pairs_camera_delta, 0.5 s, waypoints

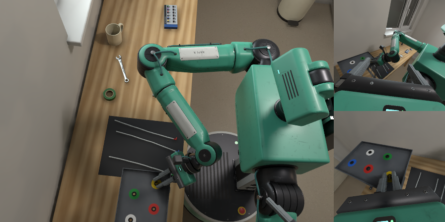R -27 243 1018, -77 52 38, -41 -85 33, 15. L 212 264 738, -54 -59 60, 82 -53 21, 110. Camera 1364, 6 -39 -92

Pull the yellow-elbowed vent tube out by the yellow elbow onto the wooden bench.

R: position x=-1 y=+0 z=+0 rotation rx=-0.1 ry=-0.1 rz=+0.0 grip=-15 | L: position x=+0 y=+0 z=+0 rotation rx=-0.1 ry=-0.1 rz=+0.0
